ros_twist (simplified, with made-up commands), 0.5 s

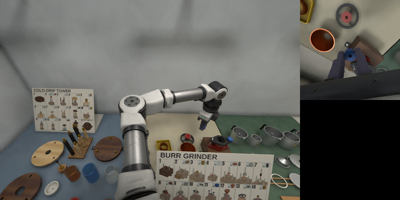R 739 -244 962, 1 0 -100, 76 -65 1, 23. Base. Camera 257 6 1483, 80 5 -60, 6 -100 0

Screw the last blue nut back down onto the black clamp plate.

twist: {linear: {x: -0.078, y: -0.085, z: 0.028}, angular: {x: -0.02, y: -0.01, z: 0.63}}
gripper: {position: 0.000}
cmd_vel: {linear: {x: 0.000, y: 0.000}, angular: {z: 0.000}}
